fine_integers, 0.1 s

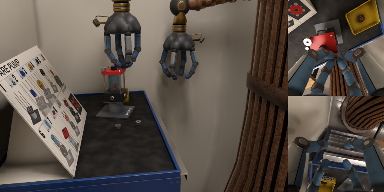R 200 -330 104, 0 0 -100, 54 84 0, 62, tips 0 -40 179, 41 0 179, -1 41 178, -40 0 179. L 441 -197 189, 0 0 -100, 25 -97 0, 18, tips 0 20 180, 18 -4 178, -1 -18 178, -18 1 179. Base. Camera 490 803 382, -12 -94 -31, -99 13 -2
19967,-32976,10366,8824,30146,20,6176,0,-4050,17881,4073,-19,17944,-53,4086,17840,-4023,2,17919,44148,-19711,18871,-31122,-4005,-50,1764,0,1960,18012,1757,-401,17808,-87,-1765,17835,-1769,121,17940,0,0,0

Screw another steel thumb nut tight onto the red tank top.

20031,-32978,10360,8823,30146,20,6183,0,-4058,17880,4083,-19,17939,-52,4097,17835,-4034,2,17914,44276,-19850,19286,-29763,-10151,-26,2090,0,2060,17912,2157,-1,17808,-16,-2028,17859,-1969,21,17940,6,3,-2
